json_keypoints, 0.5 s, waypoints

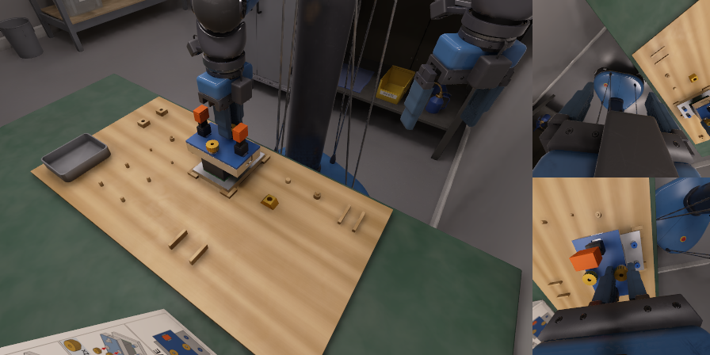R 352 -299 110, 0 0 -100, -74 67 0, 23. L 468 40 202, 0 0 -100, 0 -100 0, 94. Base. Camera 823 -280 481, -66 8 -74, 10 99 2
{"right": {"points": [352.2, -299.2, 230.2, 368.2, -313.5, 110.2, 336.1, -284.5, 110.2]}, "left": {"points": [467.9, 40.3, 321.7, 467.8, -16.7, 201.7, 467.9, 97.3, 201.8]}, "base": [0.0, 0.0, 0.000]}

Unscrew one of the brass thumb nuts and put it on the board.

{"right": {"points": [352.2, -298.9, 230.0, 361.5, -294.7, 110.0, 343.5, -303.4, 110.0]}, "left": {"points": [468.0, 40.4, 321.7, 468.0, -16.6, 201.7, 468.0, 97.4, 201.7]}}
